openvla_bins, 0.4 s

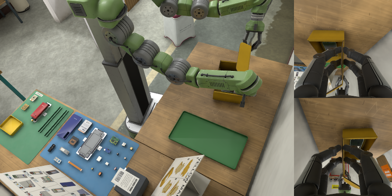R 473 -37 1106, 34 9 93, -92 -17 36, 2, tips 18 -11 146, 18 8 146, -18 9 147, -18 -9 147. L 576 -278 1268, -1 89 45, 93 18 -33, 0, tips 18 5 147, 18 -8 146, -18 -7 147, -18 7 146. Base. Camera 1128, -17 -57 -80

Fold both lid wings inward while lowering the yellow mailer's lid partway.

130 128 138 130 137 138 0 128 133 125 128 121 124 128 121 124 128 136 124 126 128 129 125 122 118 0 128 128 128 128 128 128 128 128 128 128 128 128 128 128 128
